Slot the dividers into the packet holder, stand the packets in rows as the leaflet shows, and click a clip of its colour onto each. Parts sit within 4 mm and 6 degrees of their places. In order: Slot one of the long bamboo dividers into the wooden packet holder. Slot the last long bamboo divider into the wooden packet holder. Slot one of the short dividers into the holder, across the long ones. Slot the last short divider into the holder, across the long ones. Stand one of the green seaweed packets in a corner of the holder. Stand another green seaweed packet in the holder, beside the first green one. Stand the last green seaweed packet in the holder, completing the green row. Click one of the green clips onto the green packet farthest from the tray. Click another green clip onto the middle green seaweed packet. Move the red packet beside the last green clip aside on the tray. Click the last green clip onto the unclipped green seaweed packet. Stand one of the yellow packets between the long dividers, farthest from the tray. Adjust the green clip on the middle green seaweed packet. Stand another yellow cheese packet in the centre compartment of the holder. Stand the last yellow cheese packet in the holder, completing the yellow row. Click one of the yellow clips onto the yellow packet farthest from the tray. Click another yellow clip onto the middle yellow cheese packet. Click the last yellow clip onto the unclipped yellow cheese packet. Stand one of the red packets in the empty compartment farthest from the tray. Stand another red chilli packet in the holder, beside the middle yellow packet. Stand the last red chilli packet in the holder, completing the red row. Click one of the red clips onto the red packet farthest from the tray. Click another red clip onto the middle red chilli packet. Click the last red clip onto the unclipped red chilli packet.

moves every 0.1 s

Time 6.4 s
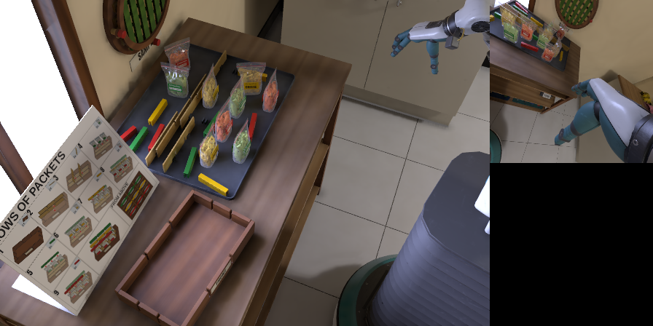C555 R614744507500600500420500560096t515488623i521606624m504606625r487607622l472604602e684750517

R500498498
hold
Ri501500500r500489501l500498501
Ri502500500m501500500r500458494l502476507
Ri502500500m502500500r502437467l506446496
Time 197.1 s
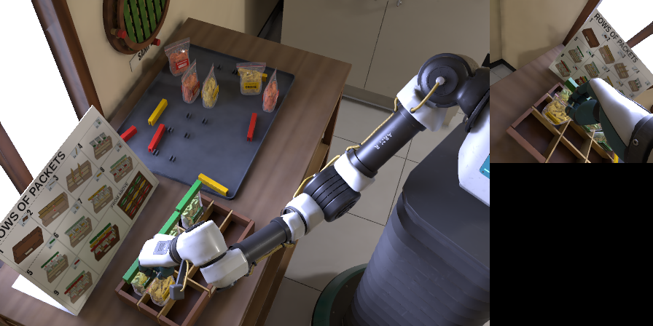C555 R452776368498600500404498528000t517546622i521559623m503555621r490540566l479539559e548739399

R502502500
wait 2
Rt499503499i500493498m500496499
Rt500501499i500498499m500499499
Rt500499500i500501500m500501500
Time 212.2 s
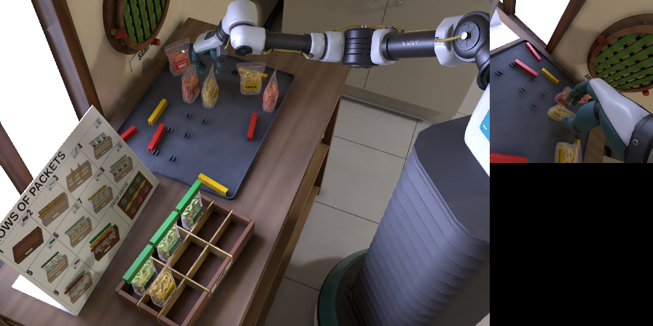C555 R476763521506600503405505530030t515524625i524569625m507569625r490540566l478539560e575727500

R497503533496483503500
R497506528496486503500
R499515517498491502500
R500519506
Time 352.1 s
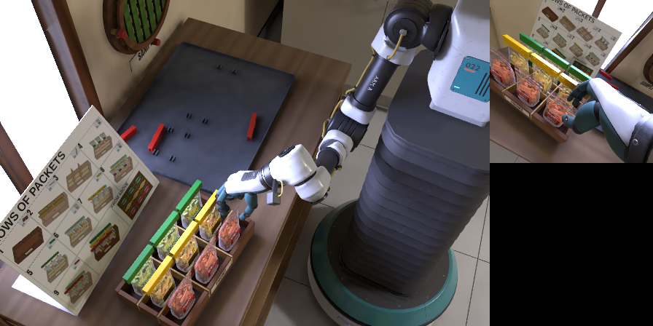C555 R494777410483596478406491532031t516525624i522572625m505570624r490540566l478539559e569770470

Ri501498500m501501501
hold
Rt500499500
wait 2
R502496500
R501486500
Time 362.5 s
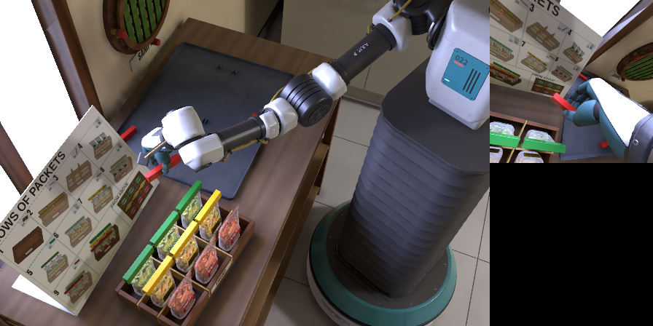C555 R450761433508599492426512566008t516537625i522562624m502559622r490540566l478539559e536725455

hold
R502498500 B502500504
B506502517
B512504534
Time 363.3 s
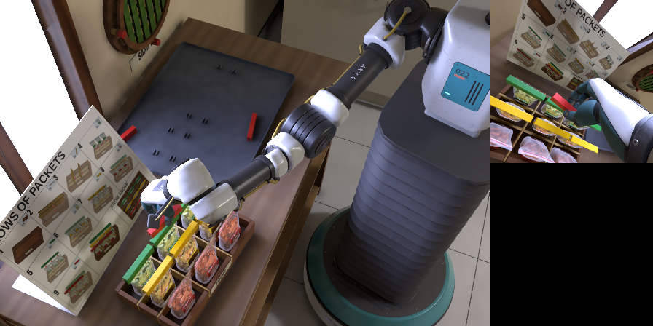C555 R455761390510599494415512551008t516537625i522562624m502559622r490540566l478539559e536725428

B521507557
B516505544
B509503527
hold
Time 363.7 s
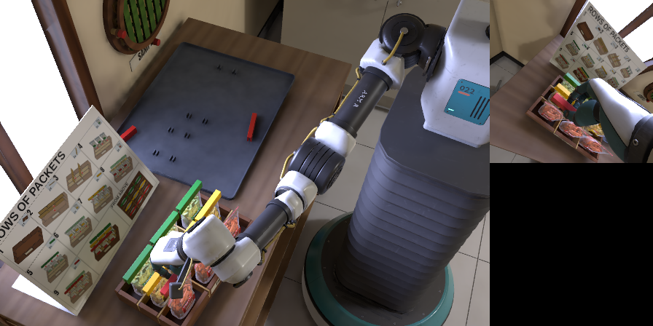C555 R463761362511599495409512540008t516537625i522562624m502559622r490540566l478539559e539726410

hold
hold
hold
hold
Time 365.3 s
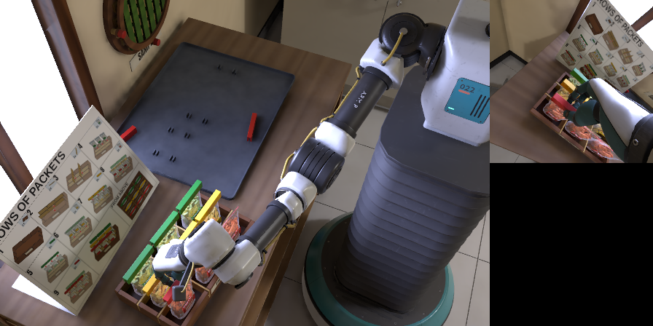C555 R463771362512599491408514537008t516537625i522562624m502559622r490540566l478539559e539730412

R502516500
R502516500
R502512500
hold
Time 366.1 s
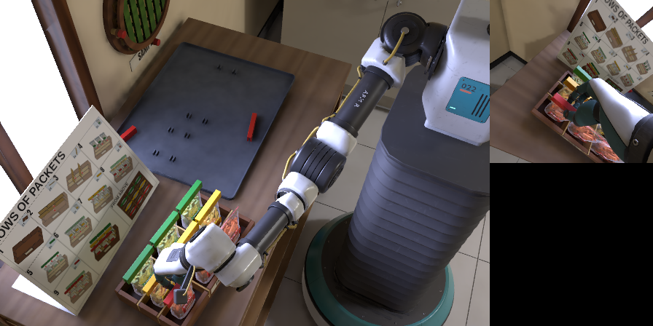C555 R463774361511599490408514537007t517537625i522561624m502558621r490540566l478539559e540730412

R503493501
R503488501
R503488501
R502491501
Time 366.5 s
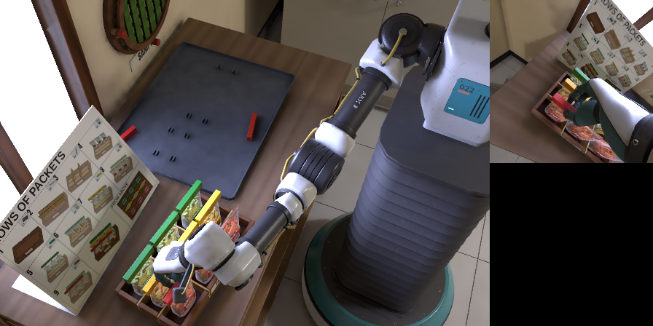C555 R463771361512599491408514537008t517537625i522562624m502558621r490540566l478539559e540730412

hold
hold
hold
hold
R503501500499500501500
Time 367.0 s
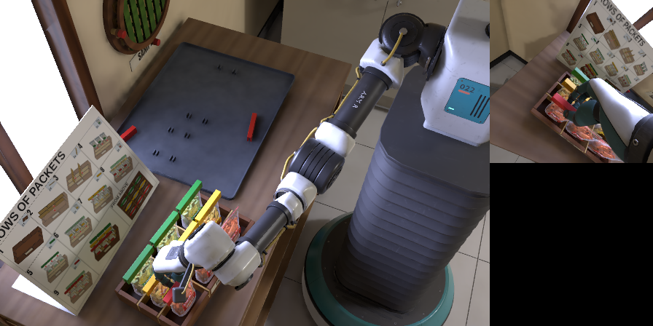C555 R463771361512599491408514537008t517537625i522562624m502558621r490540566l478539559e539730412

R503504499499499502500
R503506499499499502500
R502505500
R502503501
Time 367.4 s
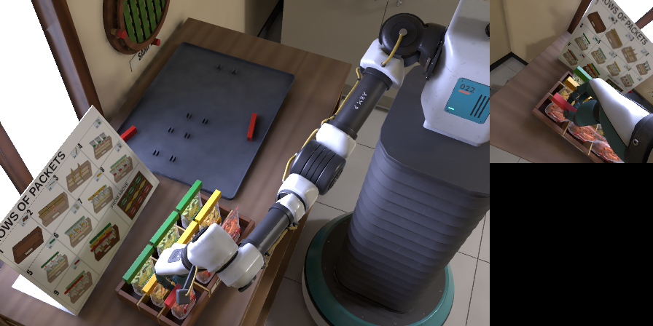C555 R464774361510599490408513536007t517537625i522562624m502558621r490540566l478539559e540732413

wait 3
Rt500514495i500494498m501494497
Rt500501500i500499500m500499500
Rt500498500i500502500m500502500
Rt500496500i500504500m499504500
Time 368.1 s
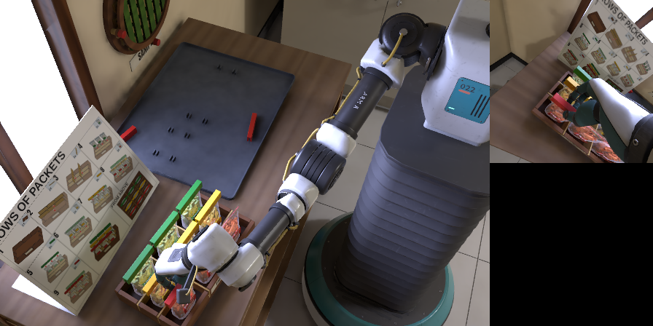C555 R464774361510599490408513536011t517535626i522562624m502559622r490540566l478539559e540732413

Rt500486499i500511501m500512502
R502497500t499485499i501512501m502515503
R502487500t499491499i501506501m502509503
R502476501i502498500m503502501
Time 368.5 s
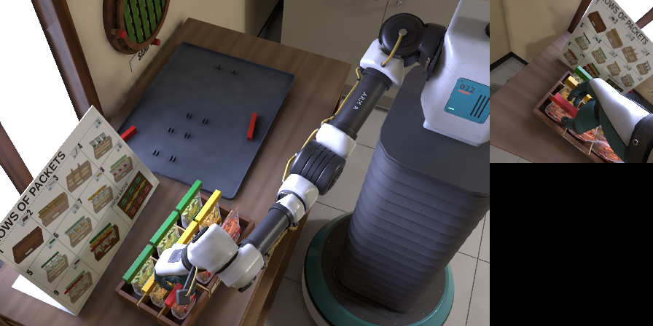C555 R464773361510599490408513536037t516522624i522574625m504573624r490540566l478539559e541732412

R506469506500497501500t499501500m502498501
R512469513500493501500i501498500m502498500
R519480520501488500500
R524490525502484500500m501499500
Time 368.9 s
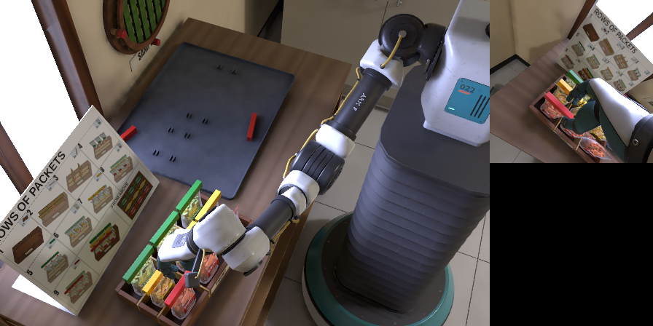C555 R468762365510599491405512528033t515522624i524571625m506571625r490540566l478539559e541738416

R527498528502482501500
R528499529501481501500
R526499526501483500500
R524498524501485500500
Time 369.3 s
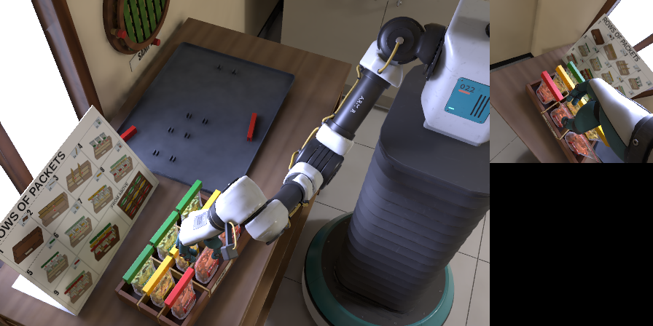C555 R478762376510599495401510504033t515522624i524571625m507571625r490540566l478539559e544752429

R520498519501487500500
R515499515501490500500
R509499508501495500500
R504498503
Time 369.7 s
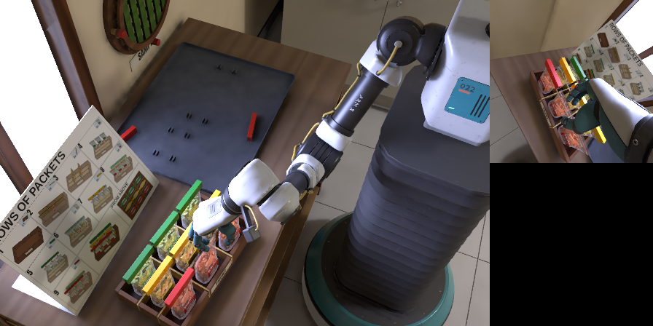C555 R484762382510599498401510490033t515522624i524571625m507571625r490540566l478539559e545757437

hold
hold
hold
hold
R501499501
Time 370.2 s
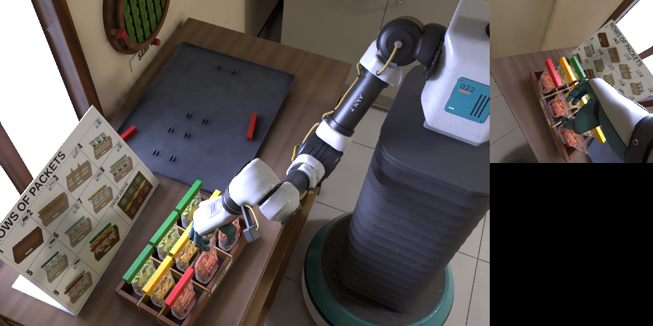C555 R484762382510599498401510490033t515522624i524571625m507571625r490540566l478539559e545757437

hold
R501499500
hold
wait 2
B500500497
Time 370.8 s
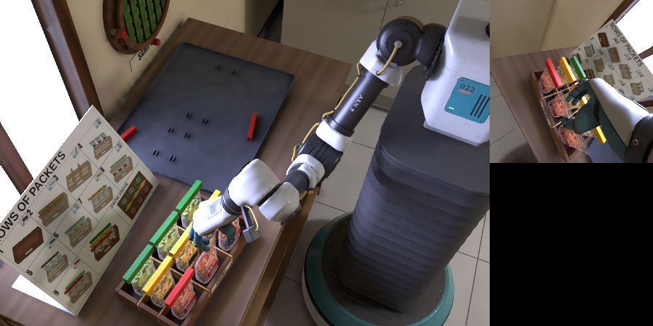C555 R484763382510599498401510490033t515522624i524571625m507571625r490540566l478539559e545757437

B498499488
B495498475
B493497461
B491497449
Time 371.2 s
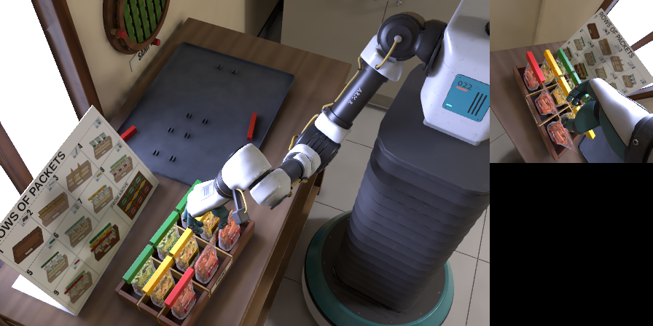C555 R479763396510599497401510499033t515522624i524571625m507571625r490540566l478539559e545757444

B489496439
B487495430
B487495424
B486495421
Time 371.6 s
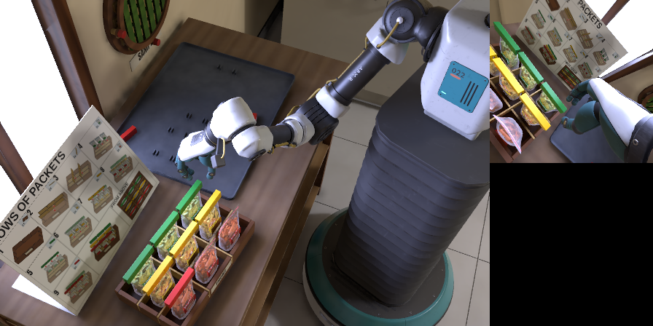C555 R472763434509599495402510519033t515522624i524571625m507571625r490540566l478539559e546757466

B486495421
B486495423
B487496427
B488496434
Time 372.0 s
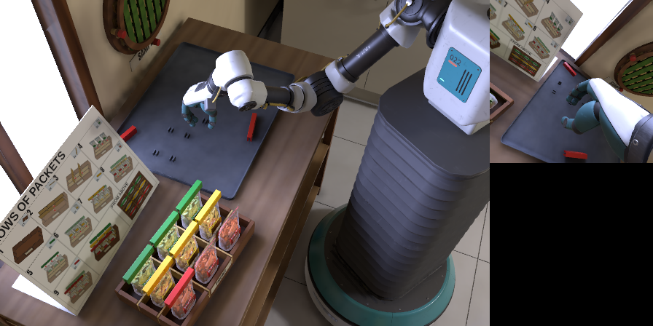C555 R473763474508599493409510539033t515522624i524571625m507571625r490540566l478539559e552757489

R501498499 B490496443
B492497453
B494498466
B497498480
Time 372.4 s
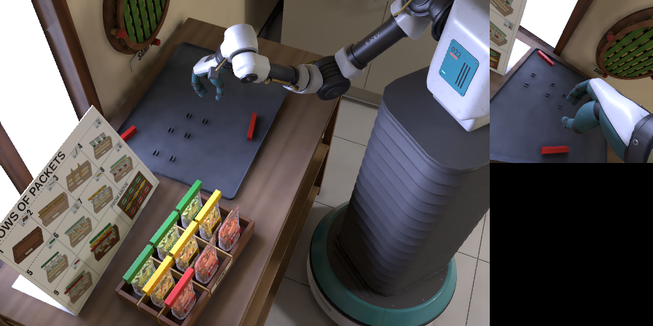C555 R477762495507599492414510550033t515522624i524571625m507571625r490540566l478539559e558757503

hold
hold
hold
hold
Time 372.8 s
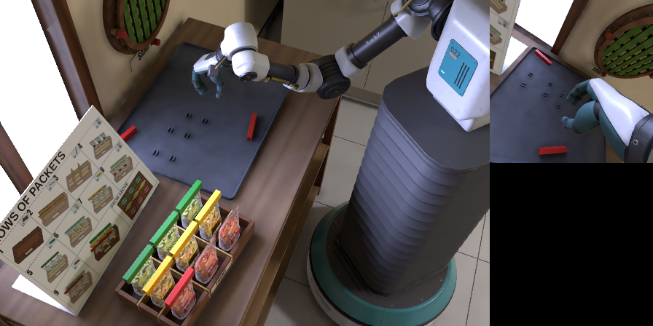C555 R477763497507599492414510551033t515522624i524571625m507571625r490540566l478539559e559757505

hold
hold
hold
hold
R508504500500497500500
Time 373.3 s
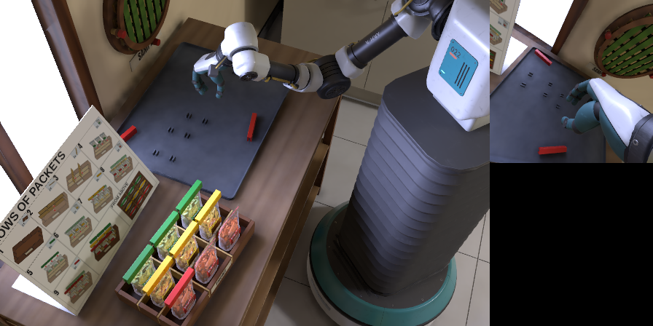C555 R477763497507599492414510551033t515522624i524571625m507571625r490540566l478539559e559757505

R517510501501493500500
R526518504501488501500
R531522504501485501500
R535526505501484501500
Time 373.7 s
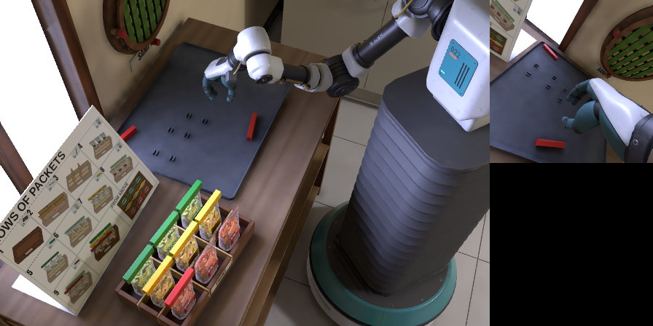C555 R486770498507600495408509538033t515522624i524571625m507571625r490540566l478539559e568764512

R536527504501483501500
R537528504501483500500
R536528504501483500500
R531528504500485501500
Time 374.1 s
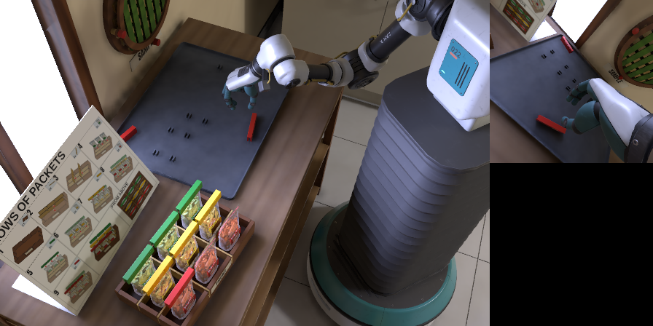C555 R500781500507600498401508515033t515522624i524571625m507571625r490540566l478539559e585769526

R525529503500489501500
R514526501500494500500
R506523499
R501513499
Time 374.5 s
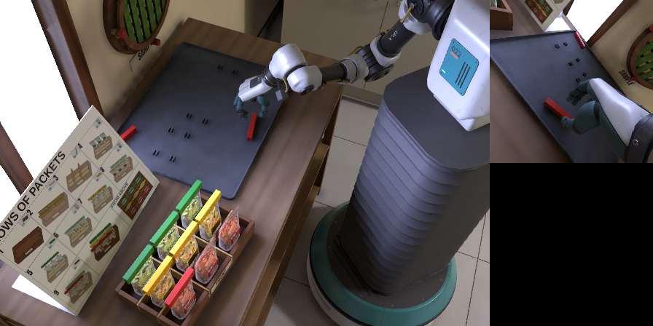C555 R507791501507600499400507505033t515522624i524571625m507571625r490540566l478539559e596770533

R500505499500500500500
hold
hold
hold
hold
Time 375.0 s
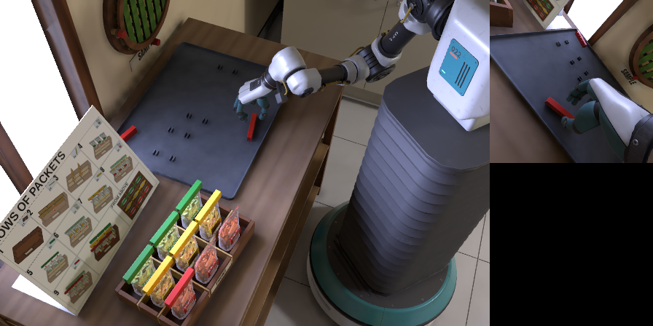C555 R506794501507600499400507505033t515522624i524571625m507571625r490540566l478539559e597770533

hold
R500499498
hold
R500499499
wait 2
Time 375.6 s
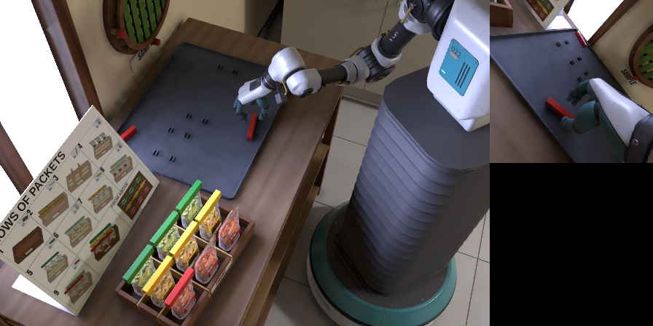C555 R506794501507600499400507505033t515522624i524571625m507571625r490540566l478539559e596770532

hold
R500506499
R500514499
R501518499
R501517500
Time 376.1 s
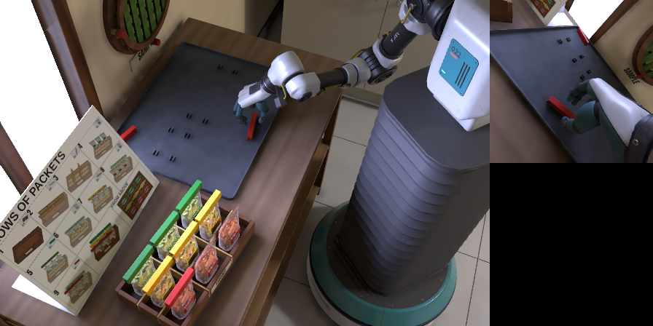C555 R506799501507600499400507505033t515522624i524571625m507571625r490540566l478539559e598771531

R501516499
R500514499
R500507499
hold
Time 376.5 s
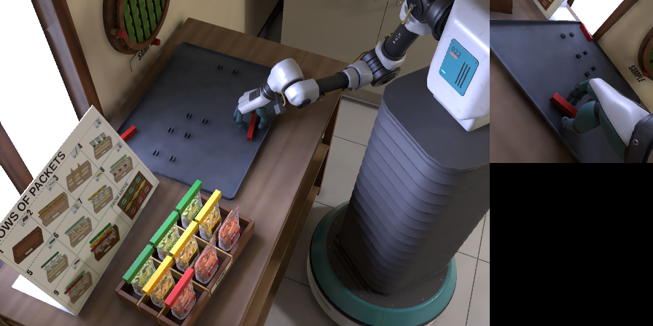C555 R506805501507600499400507505033t515522624i524571625m507571625r490540566l478539559e600772530

R501499499
hold
hold
Rt501514500i498494500m497494501
Rt502518499i498489498m497488497
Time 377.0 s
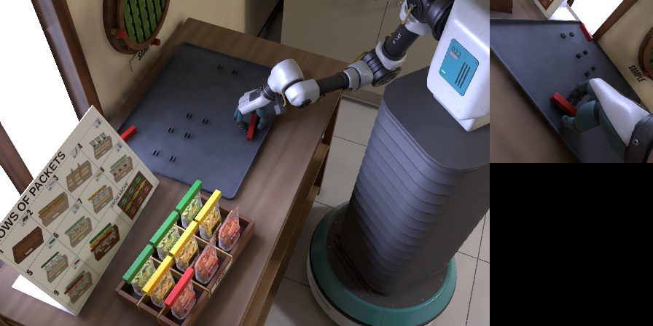C555 R506805501507600499400507505023t516529625i523568625m505567626r490540566l478539559e600772530

Rt502519497i498488497m498488495
Rt502516496i499488496m500488494
Rt503521493i499489496m501489494
Rt503525491i499489496m501489494
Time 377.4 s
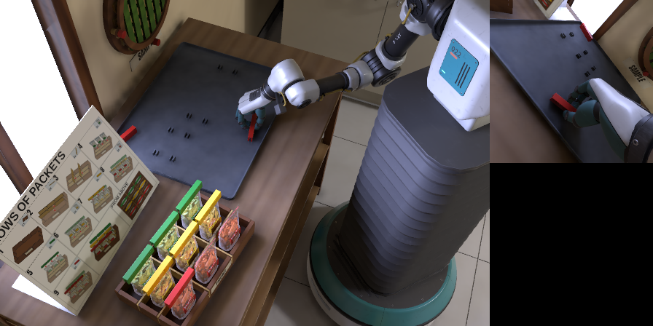C555 R506805501507600499400507505008t517537625i522561624m504559622r490540566l478539559e600772530

Rt502526490i499488496m501489494
Rt501527489m501489493
hold
hold
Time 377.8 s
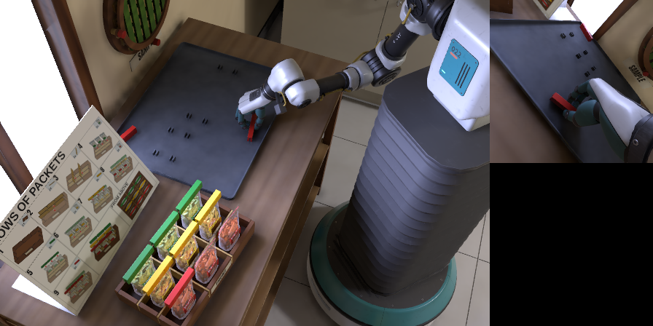C555 R506805501507600499400507505008t517538625i522562624m505560622r490540566l478539559e600772530

R500488499
R499477498
R493467495500504500500
R486464490500509499500
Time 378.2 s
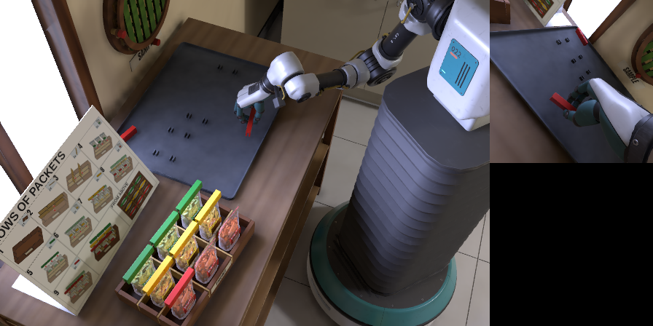C555 R505796500507600499401507508008t517538625i522562624m505560621r490540566l478539559e597771530

R478464484500515499500
R473468480500518498500
R470471478499520498500
R470471478499520499500
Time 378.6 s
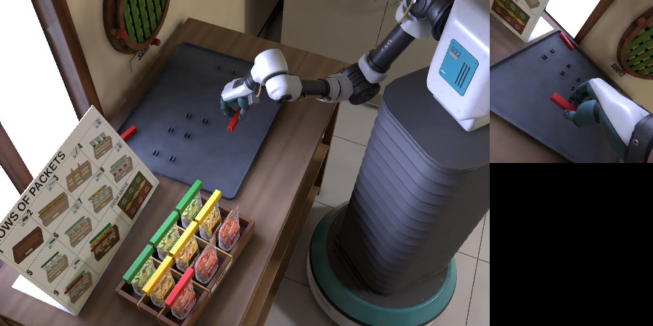C555 R493783493509600495406510533008t517538625i522562624m505560621r490540566l478539559e582770511

R471471479499520499500
R471470479499520499500
R471470479499520499500
R472470480500519499500
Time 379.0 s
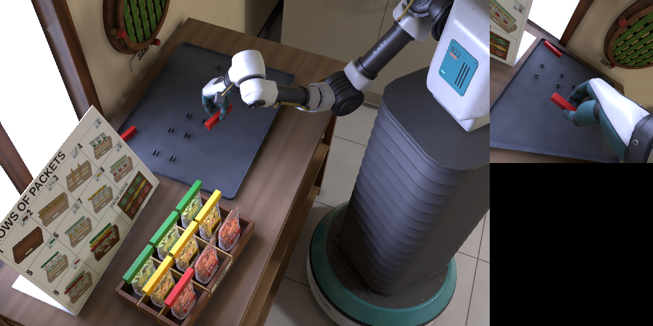C555 R481772484508599491419512557008t517538625i522562624m505560621r490540566l478539559e567762494

R473471480499519499500
R475473481499517500500
R480477485499515500500
R485483489499511500500
